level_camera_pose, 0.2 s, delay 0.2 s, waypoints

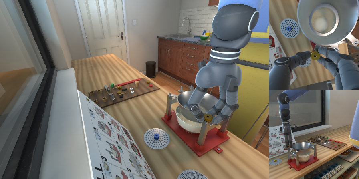R 211 285 310, 0 100 0, 100 0 8, 19, tips 0 -20 177, 15 21 178, -15 20 178. Base. Camera 455, -3 49 87, 100 6 0
R553571328500600500600500508019t500500500i500500500m500500500 B500500500

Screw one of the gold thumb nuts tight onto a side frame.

R553571327499600500599501490000t500526487i500477491m500478491 B499500500
